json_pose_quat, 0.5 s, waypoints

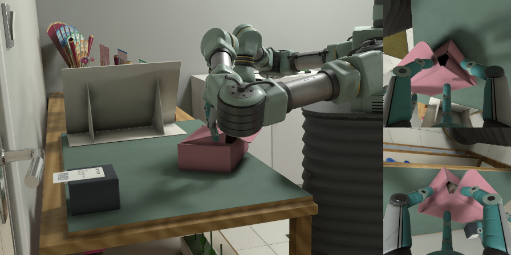R 435 -35 131, 7 25 -97, -17 96 23, 64, tips 0 -39 146, 34 20 146, -35 21 146. L 434 170 131, 7 -24 -97, 15 96 -23, 64, tips 0 39 146, 34 -20 146, -36 -21 146. Base. Camera 90 1405 439, 32 -92 -23, -95 -32 -4
{"right": {"position": [0.435, -0.035, 0.131], "rotation": [0.045, -0.079, 0.988, 0.122], "gripper": 0.064, "thumb": [0.000, -0.039, 0.146], "index": [0.034, 0.020, 0.146], "middle": [-0.035, 0.021, 0.146]}, "left": {"position": [0.434, 0.170, 0.131], "rotation": [0.043, 0.071, 0.989, -0.118], "gripper": 0.064, "thumb": [0.000, 0.039, 0.146], "index": [0.034, -0.020, 0.146], "middle": [-0.036, -0.021, 0.146]}, "base": [0.000, 0.000, 0.000]}

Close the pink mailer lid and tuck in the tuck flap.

{"right": {"position": [0.436, -0.045, 0.176], "rotation": [0.064, -0.019, 0.968, 0.241], "thumb": [0.000, -0.040, 0.147], "index": [0.034, 0.020, 0.147], "middle": [-0.035, 0.020, 0.146]}, "left": {"position": [0.434, 0.180, 0.175], "rotation": [0.067, 0.012, 0.968, -0.241], "thumb": [0.000, 0.041, 0.147], "index": [0.034, -0.020, 0.147], "middle": [-0.035, -0.020, 0.146]}}
